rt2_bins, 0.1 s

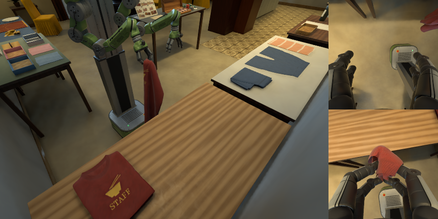R 481 -8 1140, 53 0 -85, -14 -99 -9, 4, tips 20 -11 145, 18 8 143, -18 7 143, -18 -8 143. L 362 393 1076, 7 -4 -100, -6 -100 4, 126, tips 18 72 147, 18 -72 147, -18 -72 147, -18 72 147. Base. Camera 1293 -610 1694, -52 48 -71, 69 72 -2

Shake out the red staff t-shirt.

0 128 128 128 128 128 128 254 128 128 128 128 128 128 128 128 128 128 128 128 135 123 123 123 120 121 30 128 136 124 128 113 123 128 113 123 128 143 123 128 128 128
